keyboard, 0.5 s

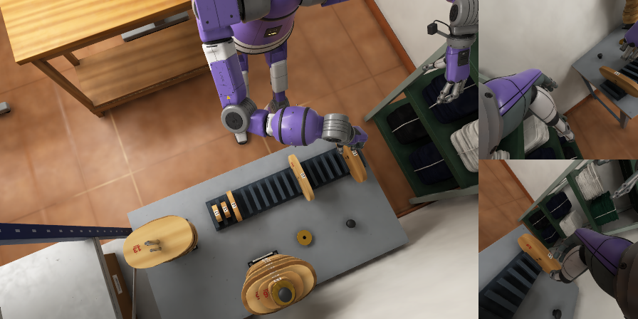R 365 994 278, 7 94 -33, 88 9 46, 26, tips 15 26 124, 24 67 125, 6 67 125, -10 40 66. L 609 864 451, 0 100 0, -28 0 96, 96, tips 15 12 123, 21 -106 124, 4 -106 125, -13 -107 122. Base. Camera 1187, 0 97 23, 100 0 0

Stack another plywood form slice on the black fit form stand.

R> d46 f26 w10 i5 e4 l2
